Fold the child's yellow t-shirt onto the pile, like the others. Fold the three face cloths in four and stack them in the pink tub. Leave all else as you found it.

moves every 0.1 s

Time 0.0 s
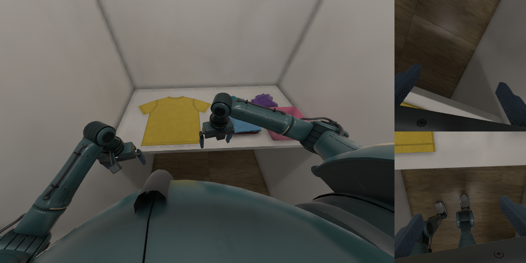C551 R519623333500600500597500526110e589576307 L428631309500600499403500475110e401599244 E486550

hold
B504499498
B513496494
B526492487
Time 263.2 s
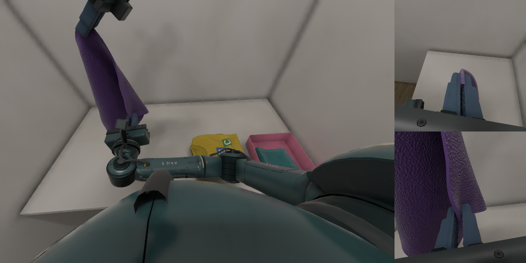C551 R441581335476507597597500524004e526595294 L432523342423562486495516599003e444489281 E486550

hold
hold
hold
hold
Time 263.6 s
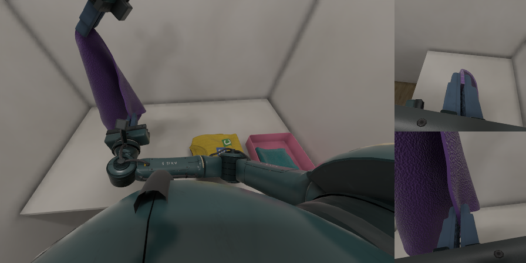C551 R441581335476507597597500524004e526595294 L432523342423562486495516599003e444489281 E486550

hold
hold
hold
hold
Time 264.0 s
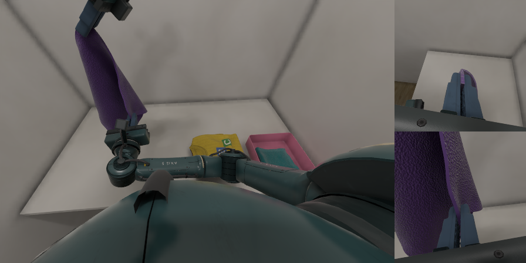C551 R441581335476507597597500524004e526595294 L432523342423562486495516599003e444489281 E486550

hold
hold
hold
hold
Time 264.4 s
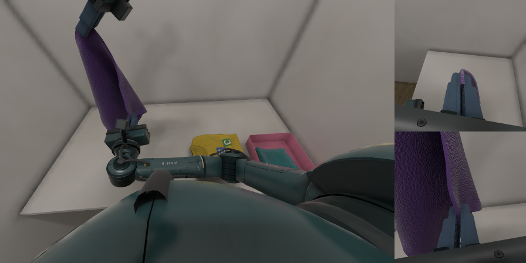C551 R441581335476507597597500524004e526595294 L432523342423562486495516599003e444489281 E486550

hold
hold
hold
hold
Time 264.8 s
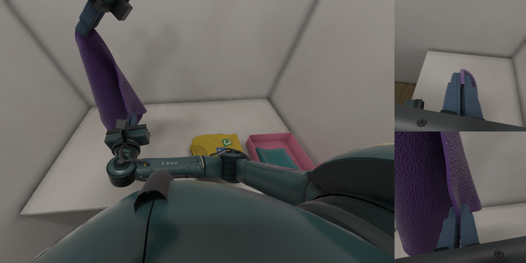C551 R441581335476507597597500524004e526595294 L432523342423562486495516599003e444489281 E486550

hold
hold
hold
hold
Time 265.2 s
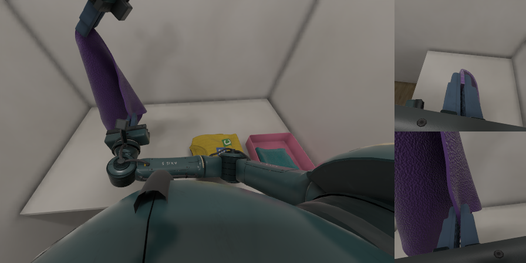C551 R441581335476507597597500524004e526595294 L432523342423562486495516599003e444489281 E486550

hold
hold
hold
hold
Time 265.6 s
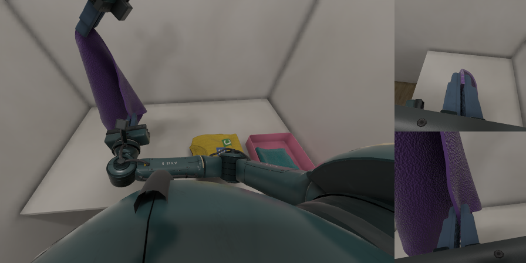C551 R441581335476507597597500524004e526595294 L432523342423562486495516599003e444489281 E486550

hold
hold
hold
hold
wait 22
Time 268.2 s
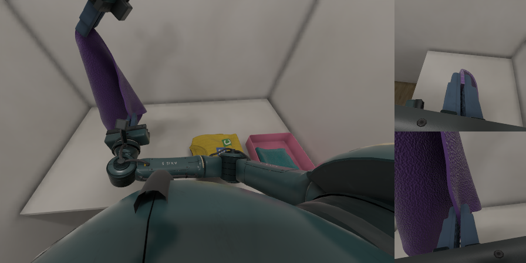C551 R441581335476507597597500524004e526595294 L432523342423562486495516599003e444489281 E486550

R501498499499499499500 L498499498500500499500
R502497498498497497500 L497499497501500497500
R502495497498496496500 L495499496501499496500
R502495496498495496500 L494499495501499495500
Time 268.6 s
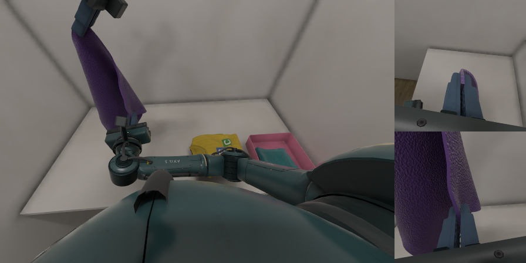C551 R442580334472510596596496528004e528595295 L430523341425565486495515599003e441487280 E486550

R502494496497495495500 L493498495502499495500
R503494496496495494500 L493498494502499494500
R504492495496494494500 L492499493502499494500
R504492495496493493500 L491499493502500493500
